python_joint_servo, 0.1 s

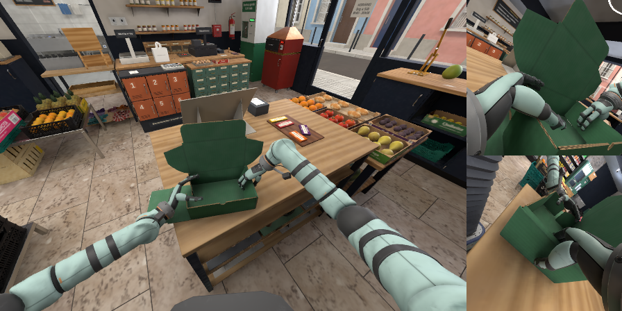R joints 48 28 -28 75 112 -101 -33, 506 -101 894, 0 5 -100, -12 99 5, 25, tips 13 31 105, 18 68 106, 3 69 106. L joints 23 48 -49 102 67 20 46, 481 102 935, 24 -97 -10, -95 -21 -21, 81, tips 16 4 103, 18 -89 104, 3 -89 105. Torso joints 283. Base. Camera 121 -5 1418, 74 -5 -67, -6 -100 1
right.servo_j([0.844, 0.492, -0.493, 1.311, 1.948, -1.769, -0.568])
right.gripper.move(0.025)
right.move_thumb(0.013, 0.031, 0.105)
right.move_index(0.018, 0.068, 0.106)
right.move_middle(0.003, 0.069, 0.106)
left.servo_j([0.395, 0.841, -0.852, 1.778, 1.167, 0.347, 0.799])
left.gripper.move(0.081)
left.move_thumb(0.016, 0.004, 0.103)
left.move_index(0.018, -0.089, 0.104)
left.move_middle(0.003, -0.089, 0.105)
torso.move(0.283)
base.move(0.000, 0.000, 0.000)

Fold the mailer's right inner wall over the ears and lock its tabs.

right.servo_j([0.847, 0.490, -0.493, 1.304, 1.948, -1.769, -0.570])
right.gripper.move(0.013)
right.move_thumb(0.014, 0.042, 0.101)
right.move_index(0.018, 0.060, 0.105)
right.move_middle(0.003, 0.064, 0.105)
left.servo_j([0.400, 0.834, -0.875, 1.758, 1.143, 0.383, 0.822])
left.move_thumb(0.010, 0.005, 0.103)
left.move_middle(-0.002, -0.088, 0.104)
